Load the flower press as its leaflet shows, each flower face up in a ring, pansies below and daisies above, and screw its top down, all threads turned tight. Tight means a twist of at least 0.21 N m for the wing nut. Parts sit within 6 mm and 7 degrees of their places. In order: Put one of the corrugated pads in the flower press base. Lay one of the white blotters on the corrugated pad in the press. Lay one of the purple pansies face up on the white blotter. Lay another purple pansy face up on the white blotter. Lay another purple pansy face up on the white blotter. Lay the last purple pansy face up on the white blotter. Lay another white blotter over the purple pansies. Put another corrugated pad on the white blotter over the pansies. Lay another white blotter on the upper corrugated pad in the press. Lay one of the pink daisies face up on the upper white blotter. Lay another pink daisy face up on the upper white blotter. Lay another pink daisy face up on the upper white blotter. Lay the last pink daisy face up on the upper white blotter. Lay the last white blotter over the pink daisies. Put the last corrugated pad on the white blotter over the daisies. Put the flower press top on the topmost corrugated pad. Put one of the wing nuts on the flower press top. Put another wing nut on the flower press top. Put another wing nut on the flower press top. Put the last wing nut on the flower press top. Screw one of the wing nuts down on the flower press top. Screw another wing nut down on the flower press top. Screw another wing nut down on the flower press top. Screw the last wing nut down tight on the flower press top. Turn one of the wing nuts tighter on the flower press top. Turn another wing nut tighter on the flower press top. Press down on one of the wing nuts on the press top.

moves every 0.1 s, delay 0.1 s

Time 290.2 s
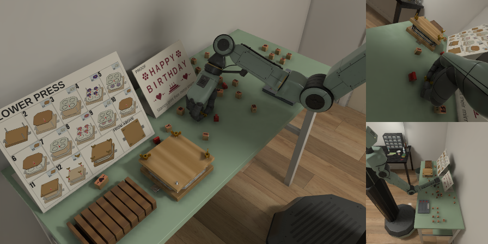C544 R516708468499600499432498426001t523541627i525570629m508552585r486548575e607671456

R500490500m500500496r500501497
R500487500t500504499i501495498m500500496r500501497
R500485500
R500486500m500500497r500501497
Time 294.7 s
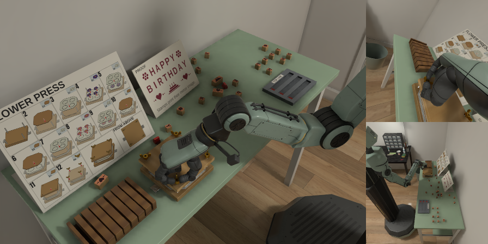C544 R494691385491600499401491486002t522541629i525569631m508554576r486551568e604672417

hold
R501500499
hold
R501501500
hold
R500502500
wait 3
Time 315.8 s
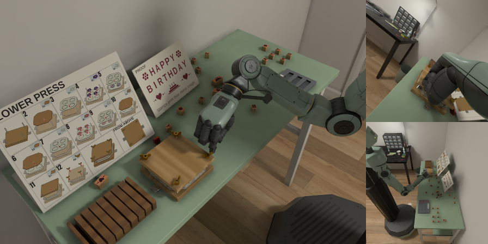C544 R520688410478593470444463426000t528553596i524553647m508553589r487548580e623681437

R493500485i499503501
R490500490i499502501
R487499495i499504501
R486499501i499504501
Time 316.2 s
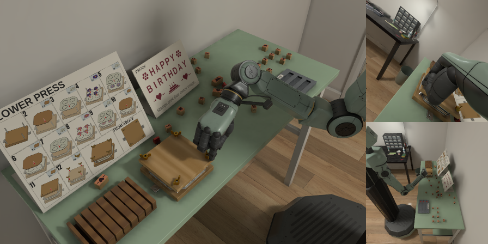C544 R518688405478593470444463426000t528552597i524554648m508553589r487548580e622681436

R487500508i499503501
R489500514
R493500517i499501501
R500500518
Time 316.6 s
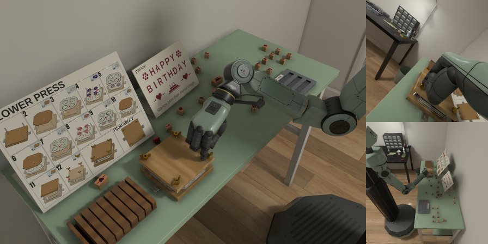C544 R513688406478593470445463426000t528553596i523559649m508553589r487548580e617679437

R505500516i500500499
R510500512i500498499
R513500507
R514500500
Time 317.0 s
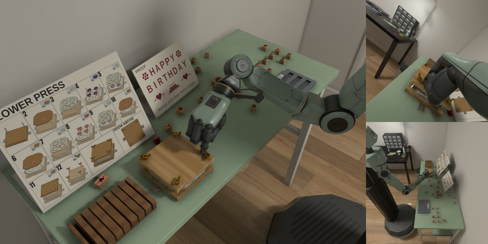C544 R515688413477593470444463426000t528553596i523558649m508553589r487548580e619680439

R514500494
R510500488
R506500485i499502500
R503500489i499503501
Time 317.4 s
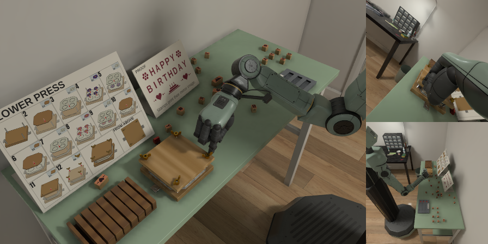C544 R520688410477593470444463426000t528552597i523556649m508553589r487548580e623681437

hold
hold
hold
hold
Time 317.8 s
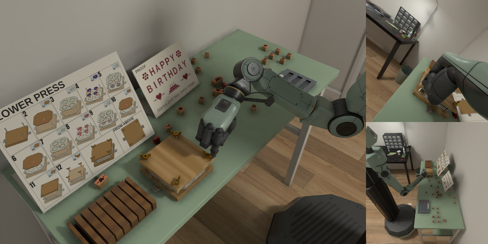C544 R521688408478593470444463426000t528553596i523557649m508553589r487548580e624681437

R496500493
R493500488
R490500488
R487500493i499505501
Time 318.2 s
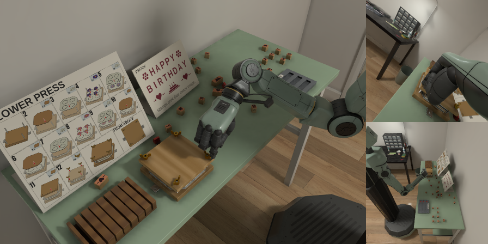C544 R520688406478593470444463426000t528553596i523555648m508553589r487548580e623681436

R486500500
R487500507i499504501
R490500512i499505501
R493500515
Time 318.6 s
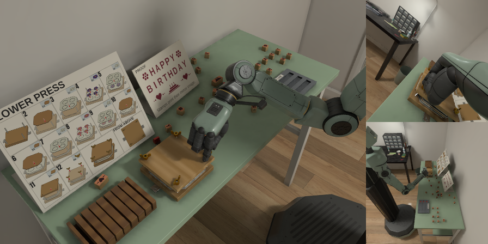C544 R514688406478593470444463426000t528553596i523558649m508553589r487548580e617679437

R499500517
R504500517i499503501
R510500513
R513500508i500501500
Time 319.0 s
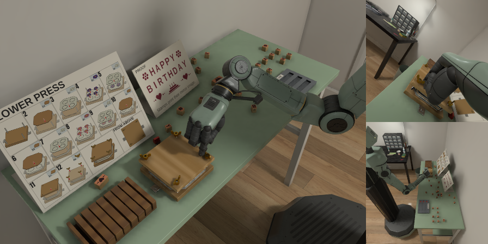C544 R514688412477593470444462426000t528553596i522561650m508553589r487548580e618679439

R514500501
R514500495i500499500
R511500489i500497499
R509500484i500497499
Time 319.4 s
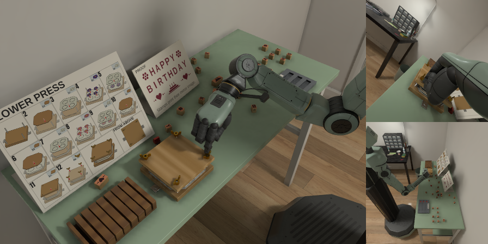C544 R519688413477593470444463426000t528553596i522562650m508553589r487548580e622681438

R505500487i500498499
Ri500497499
hold
Ri500499500
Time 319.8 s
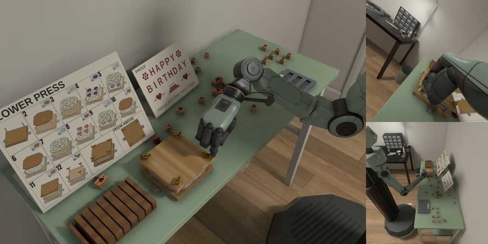C544 R521688409478593470444463426000t528553596i523556648m508553589r487548580e624681437

R500500501i500499500
R501499503i500501500
R501498505i500499500
R500494506i500501500
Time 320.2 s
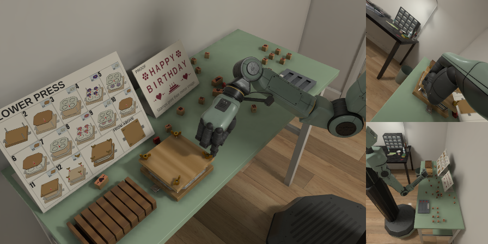C544 R521688409478593470444463426000t528553596i523557649m508553589r487548580e623681437

R499489505
R499485503500502500500
R498484502500505500500i500500501
R494488506500510500500i500498500
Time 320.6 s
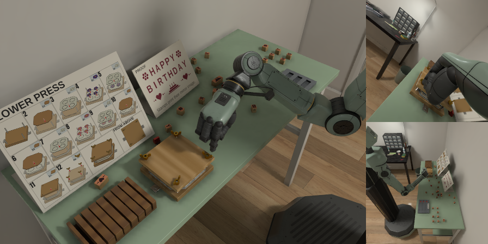C544 R520684411477593470443463427000t528553596i523557649m508553589r487548580e622680438

R489492511500515500500i500499500
R484496515500518499500
R481498517501519499500i500501500
R480499519501519500500
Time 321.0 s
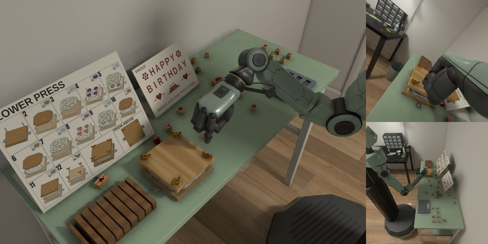C544 R515680417472593477427463442000t528553596i523558649m508553589r487548580e622681437

R479499520501519501500
R479499520501519501500i500502501
R479500520500519501500
R480500519500519501500i500502501
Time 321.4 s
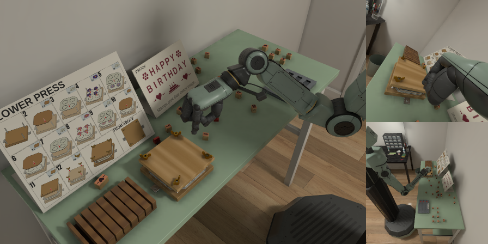C544 R506679425467593485415464462000t528553597i523557649m508553589r487548580e622680437

R481500518501519501500i499500500
R485500515501517501500
R489501511501514501500i500499500
R494504506501510501500
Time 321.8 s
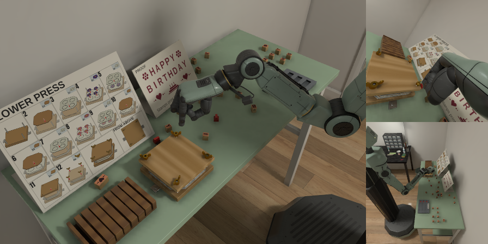C544 R497679434464593495408463489000t528553596i523558649m508553589r487548580e620680435

R498507502500506501500
R500506500500503500500
hold
hold
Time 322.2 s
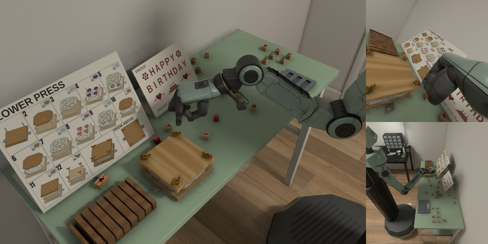C544 R496681435463593498407463496000t528553596i523557649m508553589r487548580e621680434

R500507500
R501514499
R501516499
R501513499
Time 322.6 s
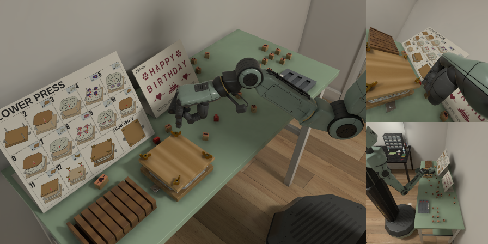C544 R497685434463593498407463496000t528553596i523557649m508553589r487548580e623681434

R505508496
R508502492
R506500488
R500500485
